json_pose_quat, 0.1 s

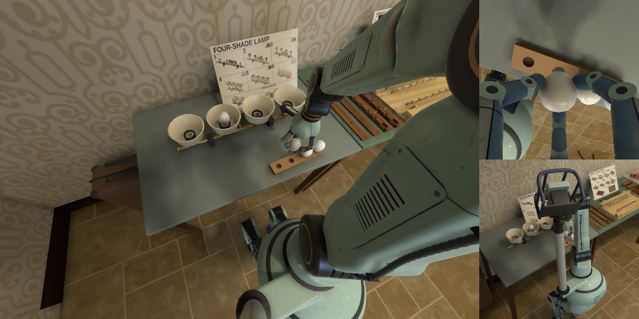R 269 -132 124, 0 0 -100, -12 -99 0, 37, tips 0 -27 146, 23 13 146, -23 14 146. Base. Head -22 62. Camera 36 186 625, 44 -18 -88, -38 -93 0
{"arm": {"position": [0.269, -0.132, 0.124], "rotation": [0.000, 0.998, -0.061, 0.000], "gripper": 0.037, "thumb": [0.000, -0.027, 0.146], "index": [0.023, 0.013, 0.146], "middle": [-0.023, 0.014, 0.146]}, "base": [0.000, 0.000, 0.000], "head": [-0.385, 1.080]}

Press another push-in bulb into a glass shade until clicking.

{"arm": {"position": [0.307, -0.123, 0.158], "rotation": [-0.001, 0.998, -0.061, -0.001], "gripper": 0.023, "thumb": [0.000, -0.009, 0.138], "index": [0.001, 0.000, 0.134], "middle": [-0.001, 0.000, 0.134]}}
